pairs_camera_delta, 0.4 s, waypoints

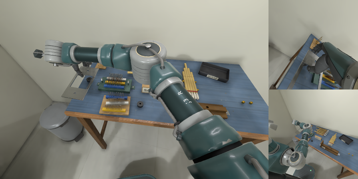R -268 -104 630, 2 56 83, 11 -82 56, 53, tips 15 12 124, 24 81 125, 6 80 125, -10 43 56, -22 42 51. Base. Head -8 50. Camera 509, 0 -64 -77

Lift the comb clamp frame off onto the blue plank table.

position x=-10 y=+31 z=+39 rotation rx=+3.6 ry=-0.1 rz=-3.8 grip=-15 thumb thumb_x=+3 thumb_y=+36 thumb_z=-9 index index_x=-1 index_y=-17 index_z=-2 middle middle_x=+0 middle_y=-18 middle_z=-5 ring ring_x=+0 ring_y=+0 ring_z=+0 little little_x=+1 little_y=-1 little_z=+0 | base forward=+0 left=+0 turn_left=+0.0
